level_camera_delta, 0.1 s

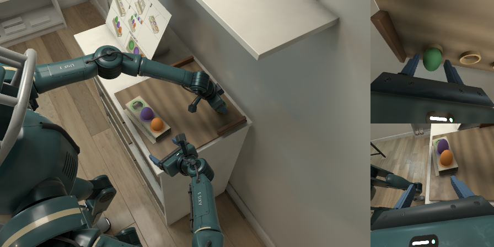R -52 880 459, -54 56 63, 75 -1 66, 88. L 158 930 691, 45 87 21, -45 2 89, 62. Base. Camera 984, 2 84 54, 100 -2 0

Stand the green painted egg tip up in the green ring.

R500500500 L504509502500500500497 B500500500
